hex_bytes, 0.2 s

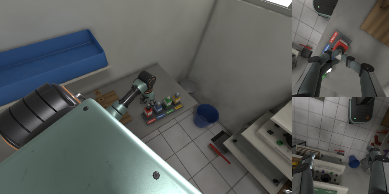R 516 507 -83, 0 100 0, -77 0 64, 126, tips 0 -75 146, 12 74 147, -12 74 147. L 14 695 427, 4 100 -2, -87 5 49, 4, tips 0 11 145, 12 -11 147, -12 -10 146. Base. Head 40 55. Camera 875, 0 82 57, 100 0 0

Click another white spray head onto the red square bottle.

8008008008008008000008008008008008008008008008008067FC849800800800FFF800800800800800800800800800800800800800800
